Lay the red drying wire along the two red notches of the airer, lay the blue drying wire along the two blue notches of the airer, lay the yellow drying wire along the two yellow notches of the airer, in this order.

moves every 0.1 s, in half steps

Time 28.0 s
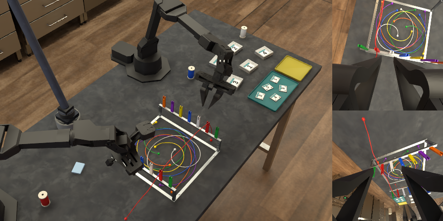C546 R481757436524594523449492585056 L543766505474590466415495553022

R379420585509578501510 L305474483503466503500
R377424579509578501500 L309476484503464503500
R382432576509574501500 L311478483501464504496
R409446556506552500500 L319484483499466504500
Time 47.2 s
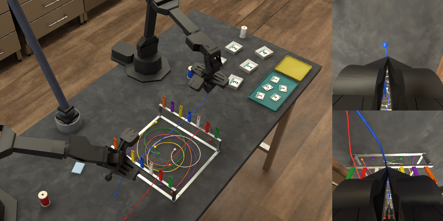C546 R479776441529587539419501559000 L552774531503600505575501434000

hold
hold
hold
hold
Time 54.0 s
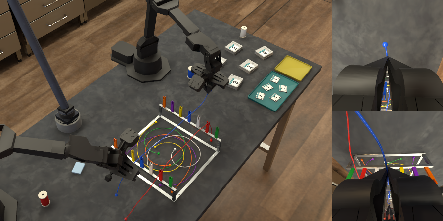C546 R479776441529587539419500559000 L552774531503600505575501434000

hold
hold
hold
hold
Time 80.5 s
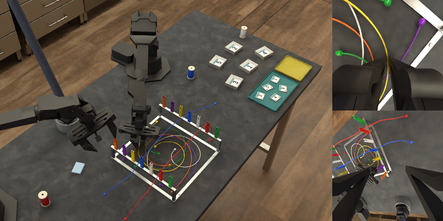C546 R460751448528595511419530450065 L484808489496600492402498522005

hold
L484502497
hold
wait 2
L494458496496500499500
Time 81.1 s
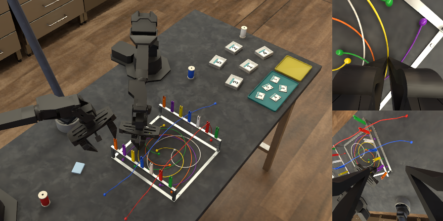C546 R460751448528595511419530450065 L484808489496600492402498521001

L502416493491496499500
L509386495
L513362489484496497500
L518358490482500498500
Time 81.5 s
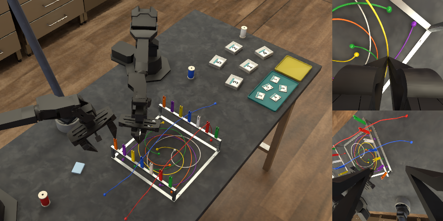C546 R460751448528595511419530450065 L485798490497600492402499520001

L521360493482506496500
L521358495482510496500
L520360496481514494500
L515384495
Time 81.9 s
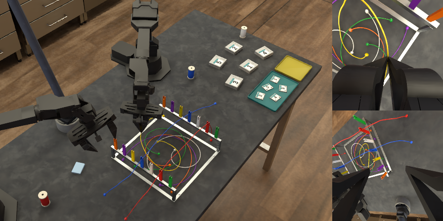C546 R460751448528595511419530450065 L487784491499599488403502525001

L511414494
hold
hold
L506458492
hold
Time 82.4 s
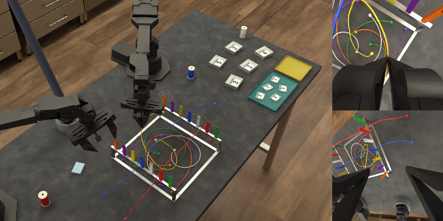C546 R460751448528595511419530450065 L488778491499599487404503527001

hold
L504442499488516496500
L506424506489532491500
L515402512487542487500
L524386515487542487500
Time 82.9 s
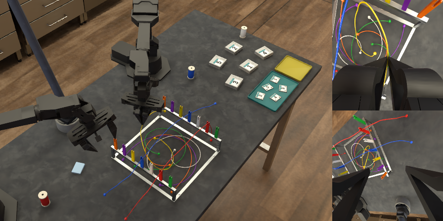C546 R460751448528595511419530450065 L489776492500599487407505537001

L534370512485534488500
L542356511482526491500
L545340508477522495500
L543328509472526497500
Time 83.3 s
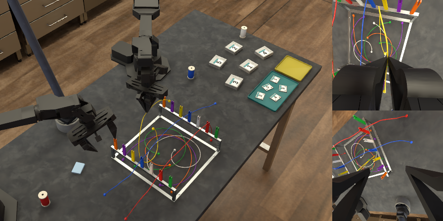C546 R460751448528595511419530450065 L494759495503599483418512556001

L539320510464538499500
R502476506501496491500 L536316513460554499500
R524474528503486484500 L533322516458570493500
R552472554506474473500 L529336518458580487500
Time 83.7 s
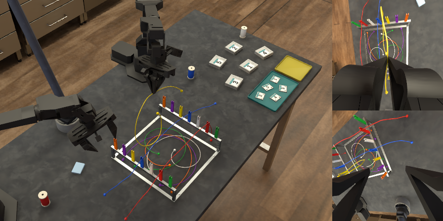C546 R460751448529595511419530450065 L499739496498596471433520571001

R583470584506460460500 L520360516459588480500
R605470604502450451500 L515384512462592475500
R616468613500446443500 L512398511465592470500
R621466615496446438500 L510402509464592468500
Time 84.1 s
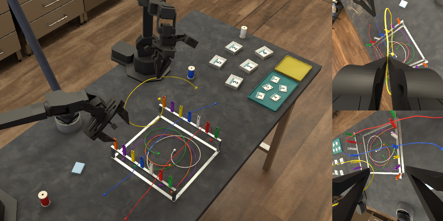C546 R474749462544587521443546432065 L503721497488589457485541590001

R623464615494448437500 L510404509463592464500
R621464609489450436500 L510412509462588462500
R607464599488458441500 L509422508465578465500
R588466586490466446500 L507430508469566470500
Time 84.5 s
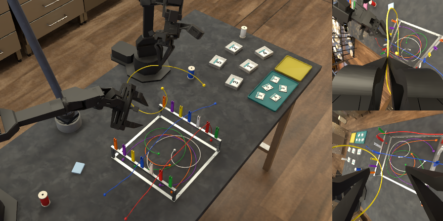C546 R492748479561572532480553417065 L504709498482584449538554575001

R560466564495478460500 L504446507476544479500
R535468541 L502460506484526489500
R516468522501494485500
L499480504493504498500
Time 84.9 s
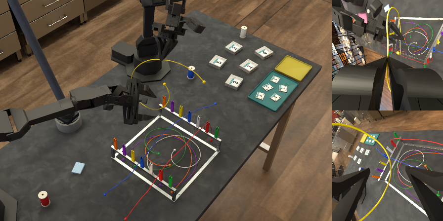C546 R499748486568564535495552415065 L505705498478581446556555561001

hold
hold
hold
R530462494481480481485
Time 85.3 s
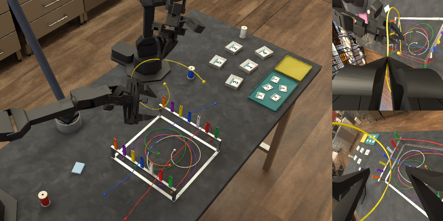C546 R500748486568564535496552414065 L505704498478581446557556561001

R554456484461466473468
R565460480457464472500
R560468478470474479500
R540472487485486486500
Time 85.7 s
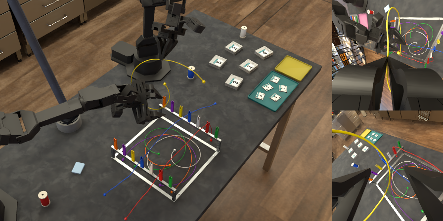C546 R506747485568564535516533407062 L505704498478581446557556561001

R522470497
hold
hold
hold
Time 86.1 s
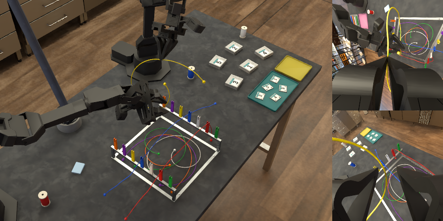C546 R510747484568564534520528406033 L505704498478581446557556561001

R503470501502500493467
hold
hold
R503470501
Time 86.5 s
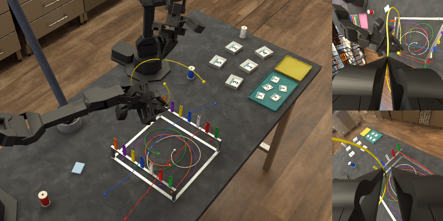C546 R510747484568564534520528406014 L505704498478581446557556561001

hold
hold
hold
hold
R489462485516514505500 L512490517499486504500
